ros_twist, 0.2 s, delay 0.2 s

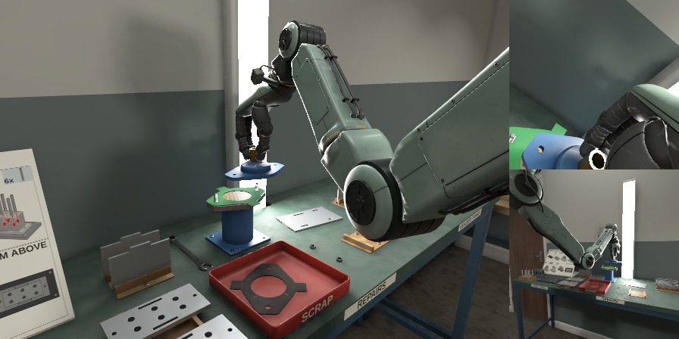R 754 59 218, 0 -1 -100, 95 32 0, 15, tips 19 35 148, 30 69 150, 8 70 149, -13 52 67. Base. Camera 54 292 396, 91 -30 -28, -32 -95 0

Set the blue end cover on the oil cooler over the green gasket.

twist: {linear: {x: 0.005, y: 0.031, z: -0.060}, angular: {x: -0.01, y: 0.00, z: 0.06}}
gripper: {position: 0.000}
thumb: {thumb_x: 0.000, thumb_y: 0.000, thumb_z: 0.000}
index: {index_x: 0.000, index_y: 0.000, index_z: 0.000}
middle: {middle_x: 0.000, middle_y: 0.000, middle_z: 0.000}
ring: {ring_x: 0.000, ring_y: 0.000, ring_z: 0.000}
cmd_vel: {linear: {x: 0.000, y: 0.000}, angular: {z: 0.00}}
